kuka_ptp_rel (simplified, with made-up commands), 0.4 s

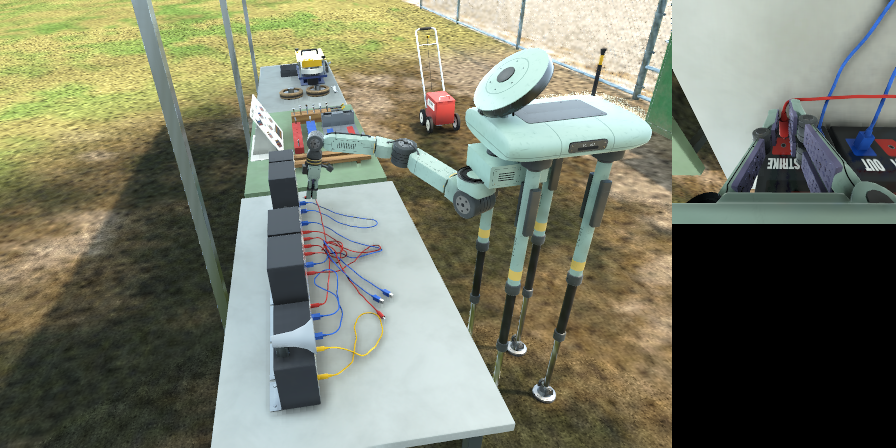R joints 65 102 -88 55 100 -89 -10, 792 -396 883, 17 0 -99, -1 100 0, 12. Torso joints 572. Base. Camera 831 1345 1808, -7 -85 -53, -99 12 -7

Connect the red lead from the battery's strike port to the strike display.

PTP_REL {A1 -3.09, A2 -0.43, A3 0.11, A4 -4.84, A5 -0.56, A6 -0.23, A7 -1.99}
GRIP(0.0)
